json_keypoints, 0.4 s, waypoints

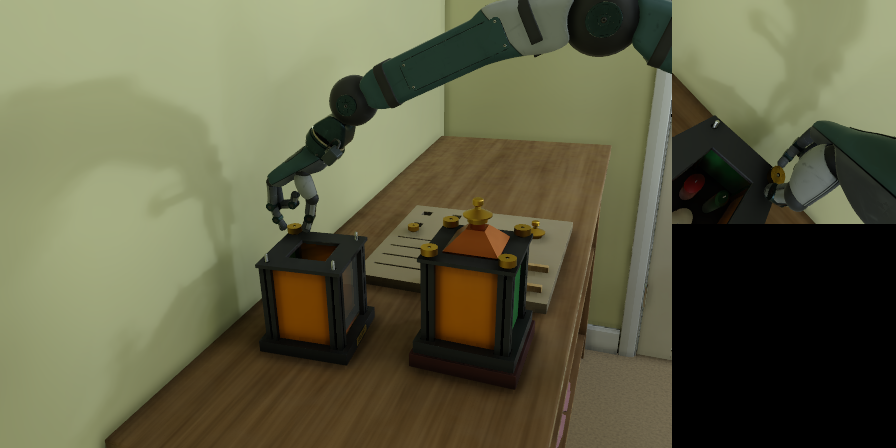R 640 -504 954, 0 0 -100, 74 -67 0, 15, tips 15 25 124, 16 67 125, 7 44 70. Base. Camera 910 432 1353, -32 -87 -38, -93 37 -6
{"arm": {"points": [640.1, -504.3, 1074.4, 627.1, -492.3, 954.4, 653.3, -516.1, 954.4], "thumb": [15.0, 24.9, 124.3], "index": [16.0, 66.8, 125.4], "middle": [6.9, 43.9, 70.2]}, "base": [0.0, 0.0, 0.000]}

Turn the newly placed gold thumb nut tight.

{"arm": {"points": [639.7, -504.7, 1074.8, 632.1, -497.4, 954.8, 647.7, -511.5, 954.8], "thumb": [1.9, 36.5, 124.2], "index": [29.4, 55.7, 124.8], "middle": [6.9, 43.9, 69.4]}}
